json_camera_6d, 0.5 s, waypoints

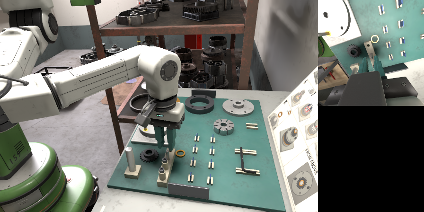R 20 102 636, 8 85 52, 93 12 -35, 20. Base. Camera 507, -8 -85 -52
{"arm": {"position": [0.020, 0.102, 0.636], "rotation": [0.360, -0.511, 0.780, 0.929, 0.125, -0.347], "gripper": 0.020}, "base": [0.000, 0.000, 0.000]}

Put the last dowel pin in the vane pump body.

{"arm": {"position": [0.024, 0.126, 0.649], "rotation": [0.363, -0.508, 0.781, 0.928, 0.120, -0.354], "gripper": 0.020}, "base": [0.000, 0.000, 0.000]}
